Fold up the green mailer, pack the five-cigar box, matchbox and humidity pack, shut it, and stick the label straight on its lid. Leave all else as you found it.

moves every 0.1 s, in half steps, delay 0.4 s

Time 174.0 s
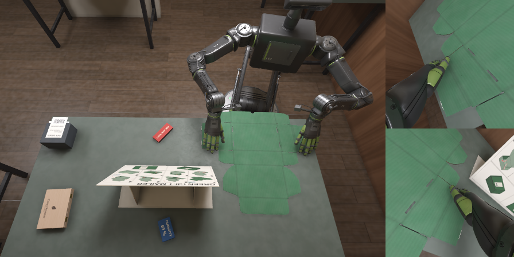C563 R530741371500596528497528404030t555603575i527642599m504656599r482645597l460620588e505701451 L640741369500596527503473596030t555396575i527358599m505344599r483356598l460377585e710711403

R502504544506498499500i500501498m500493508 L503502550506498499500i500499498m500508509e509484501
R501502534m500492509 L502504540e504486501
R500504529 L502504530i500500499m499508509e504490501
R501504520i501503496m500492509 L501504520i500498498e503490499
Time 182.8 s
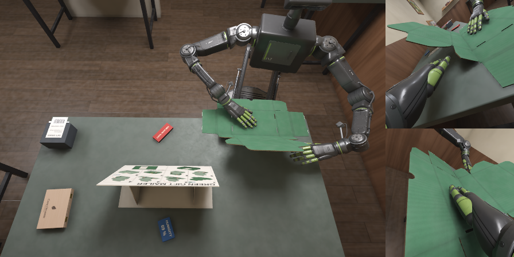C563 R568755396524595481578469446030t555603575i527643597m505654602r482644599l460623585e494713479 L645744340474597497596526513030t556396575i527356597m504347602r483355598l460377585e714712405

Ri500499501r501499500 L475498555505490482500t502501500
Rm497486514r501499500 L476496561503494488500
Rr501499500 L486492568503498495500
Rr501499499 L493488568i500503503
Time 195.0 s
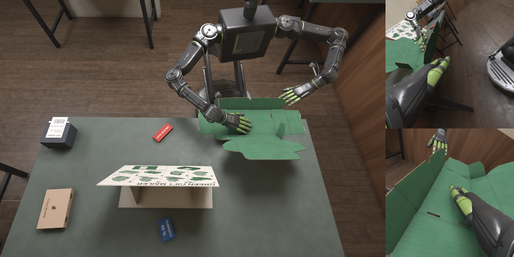C563 R554748386506597522599496489030t555603575i527644596m505653602r483645597l460624584e477709431 L648750427490599497594510532030t556396575i527357597m505346602r483356598l460378585e707702503

Rm499494506r501491510 L486476438500524500500
Rm499494506 L477478441501524498500e457490421
L466480446499522497500
Rr500489510 L455484456502516494500r498499499
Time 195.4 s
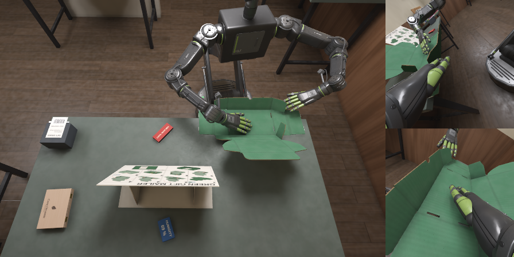C563 R554748386506597522599496489030t555603575i527644596m505653602r483645597l460624584e477709431 L649744412490599498598511515030t556396575i527357597m505346602r484356598l460378585e701705483

Rr500489511 L445488468505512489500r499500499
Rr500490510 L438488485512510486500r501500500
Rm498494506r500490509 L435492500518510483500m499500499r501500500
Rr500491509 L437498518520510484500m498499499
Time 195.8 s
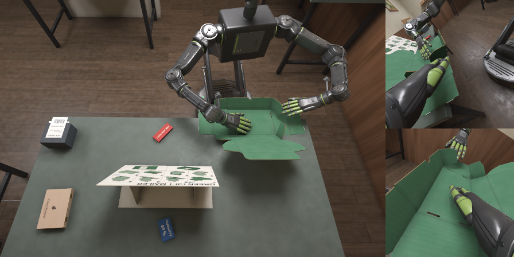C563 R554748386506597522599496489030t555603575i527644596m505653602r483645597l460624584e477709431 L643740401491600501600509500030t556396575i527357597m505347602r482355597l460378585e694703470

Rr500490509 L449504526516508487500e470490473
Rm498494507 L473504518e489490491
L503498502500498500500m501501501e503496502
Rr500490510 L540494483488492511500
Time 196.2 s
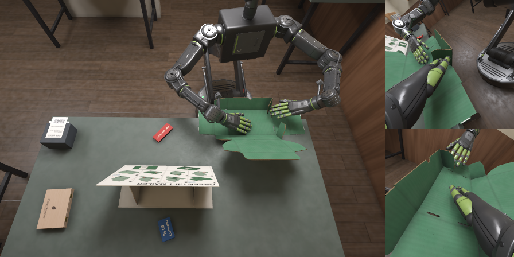C563 R554748386506597522599496489030t555603575i527644596m505653602r483645597l460624584e477709431 L630738399501599512600500492029t556396575i527357597m505347603r482355597l460378585e683701457

Rr500489511 L570494475479488517500
L592494489478482519500
L599496511482474517500
L598500534489470517500e573510597
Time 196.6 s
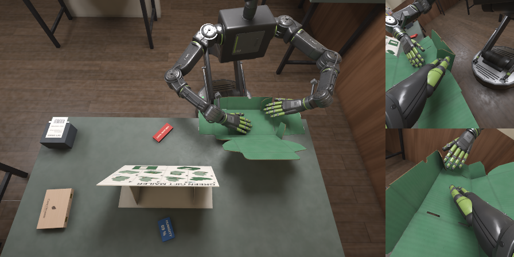C563 R554748386506597522599496490030t555603575i527644596m504654602r483645597l460624584e477709431 L627739401504599516600497491030t556396575i526357597m504347602r482355597l460378585e679699454

L594506551494466516500
L589514562496462517500
Rm499494506 L584522566493460517500
L578528567494458516500
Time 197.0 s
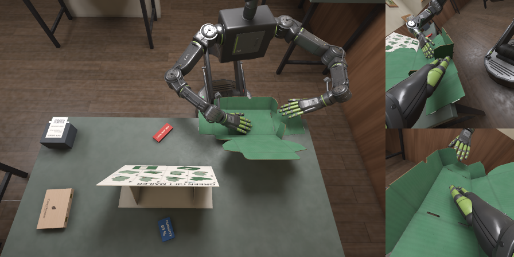C563 R554748386506597522599496490030t555603575i527644596m504653602r482645597l460624584e477709431 L646738400490600500599510507030t556396575i527357597m505347602r482355597l460377585e691702466

L567534562494460516500
Rm499495505 L550544548496468514500
L528554533496478509500
L506562516498486506500
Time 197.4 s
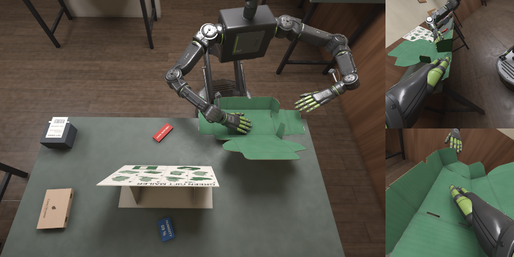C563 R555748386506597522599496489030t555603575i527644596m504653603r482644598l460624584e477709431 L665742413479597491591523534030t556396575i527357597m505347602r482355597l460377585e705704493

L488560504499492504500
Rr501490511 L471546493498494503500
L458528487
L449510483e498504477
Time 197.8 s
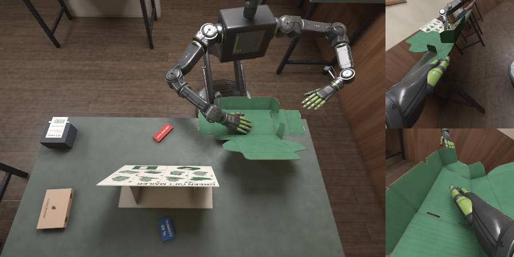C563 R555748386506597522599496489030t555603575i527644596m504653602r482644598l460624584e477709431 L674752422473595482579532552030t556396575i527357597m505347602r482355597l460377585e708702513

Rm499496505r500491509 L453492481e498502477
Rr500490510 L468468486
L482450491
Rm499496504r500491509 L493432486501504498500
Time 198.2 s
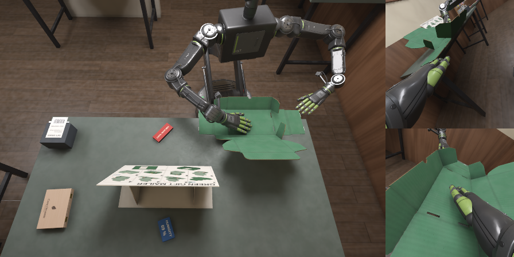C563 R554748386506597522599496489030t555603575i527644596m504653602r482645598l460624584e477709431 L667762421472594480576534555030t556396575i527357597m505347602r482355597l460377585e708705513

Rm499495504 L492426480502510497500m499499499
Rm499496504 L483420482502512497500
L473418487503514495500
Rm499495505r500490510 L462422489503514495500
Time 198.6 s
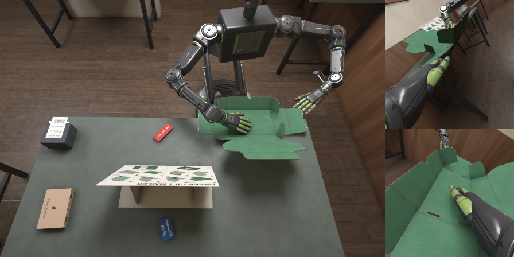C563 R554748386506597522599496489030t555603575i527644596m504653602r482645598l460624584e477709431 L661754418472594480577534554029t556396575i527357597m505347603r482355597l460377585e708704510

Rm499495505 L452430489503514495500m500499498e492486454
L442436490503516495500i500499498e490484447
Rm499495506 L433444489502516494500
Rr500490510 L426458489502516494500i500499499m501499499
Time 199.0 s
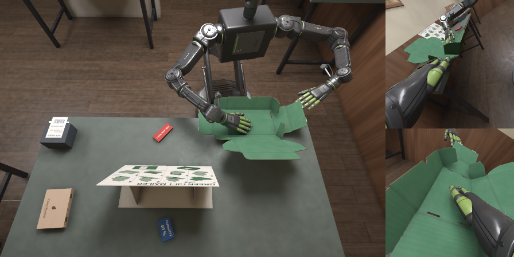C563 R554748386506597522599496489030t555603575i527644596m504654602r483645597l460624584e477709431 L657737414474595485583530547029t556396575i527358598m504347603r482355597l460377585e707702504

L421468488502516494500
Rm498495505 L417480488502516494500i500500501
L425488490502514494500m502498499
L456494494502508497500
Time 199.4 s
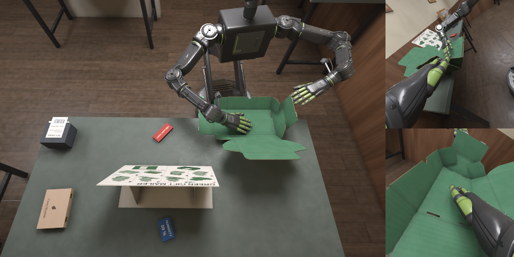C563 R554748386506597522599496489030t555603575i527644596m505653602r483645597l460624584e477709431 L644724412477597490589525538029t556396575i527357596m503348602r482355597l460377585e705699492

Rr499489510 L500498500500500500500m501498498e500496500
L552506508498492506500e522502543
L587518515497484508500m500499498e535508577
L597532517497480508500e532512579
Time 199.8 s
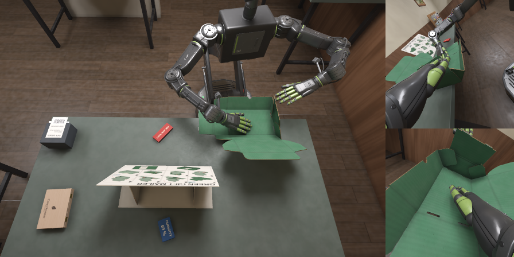C563 R554748386506597522599496489030t555603575i527644596m505653602r483645597l460624584e477709431 L628720410480598494594520528030t556396575i527356597m504347602r482355597l460377585e699698478

L592540518497482508500m500498497e525512577
Rm499496505r500489510 L587536522498482503500e521504577
L583526531500482500500m500497496e518492577
Rr500489511 L582508543502482497500m500498498
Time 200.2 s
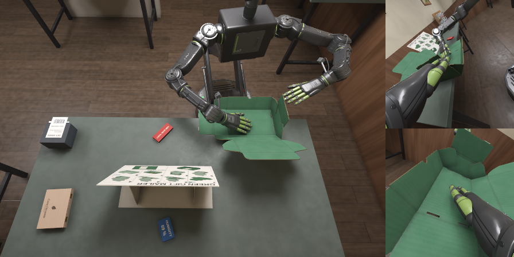C563 R555748386506597522599496490030t555603575i527644596m504653602r482645597l460624584e477709431 L640723411477597491590525536030t556396575i527356597m505347603r482355597l460377585e703698485

Rr500488511 L574496544504486493500
L540494527503492495500m499498497
Rm499496504 L510498507m499498497
Rr501490510 Lm500499499
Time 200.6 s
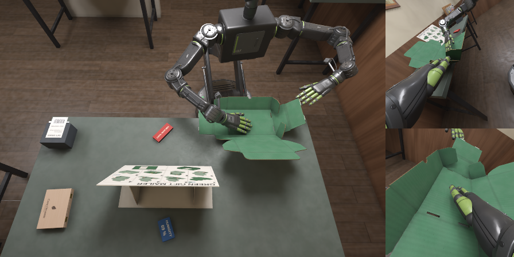C563 R554748386506597522599496490030t555603575i527644596m504654602r482645597l460624584e477709431 L659730417476596487584527548029t556396575i527356597m505348604r482355597l460377585e707699503

Rm500496504 Lm500501501
Rr500490511 Lt501500500i500501501
Rr500488512 Lt514511507i498507507m500505505r500501501
Rr500489511 Lt522538524i497517516m500516513r501508508l501501503
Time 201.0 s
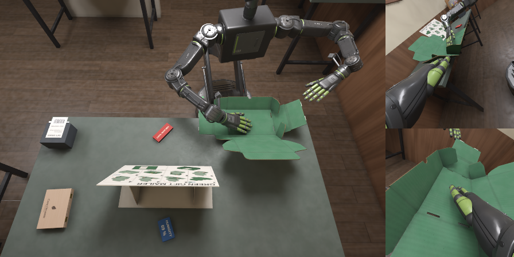C563 R555748386506597522599496489030t555603575i527644596m504653602r482644597l460624584e477709431 L667729422479597487582524552031t556396575i527356597m504345600r482355597l460377585e708697512

Lt508567541i496525520m500529518r503521517l504505507
Rr500489511 Lt470587543i496525517m500531516r504527519l508512513
Lt442580526m500528510r504527515l509513512
Lt450551508i498513506m500519505r502518508l507509508
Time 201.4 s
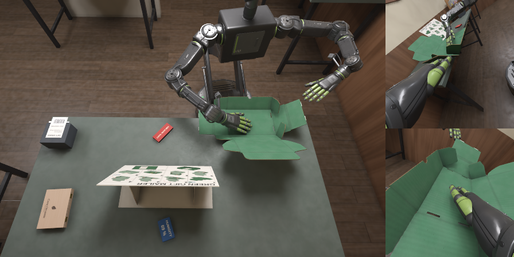C563 R554748386506597522599496489030t555603575i527644596m504653602r482645597l460624584e477709431 L667729422480597487582524552032t564402578i526361602m504349605r482356598l460377585e708697512

Lt476524498r501510504l504505504
Lt489509497l502505503
hold
L491488496500498500500t496500500m500501500r500501500l501503502
